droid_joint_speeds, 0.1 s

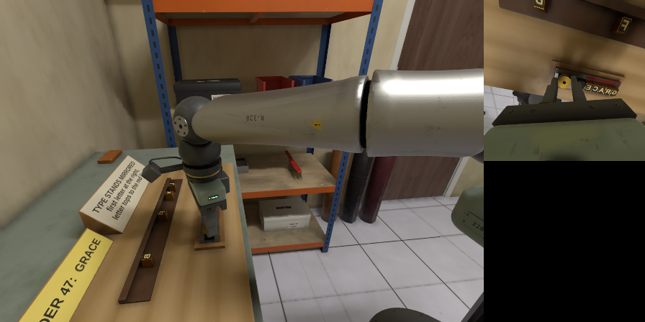R joints -24 77 -74 67 -109 -80 -58, 692 -85 54, 0 0 -100, 32 -95 0, 25. Torso joints 522. Camera 653 271 376, -8 -89 -44, -99 10 -2

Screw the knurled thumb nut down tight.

[-0.01, 0.07, -0.12, -0.01, 0.11, -0.09, 2.19, 0.86, 0.000]
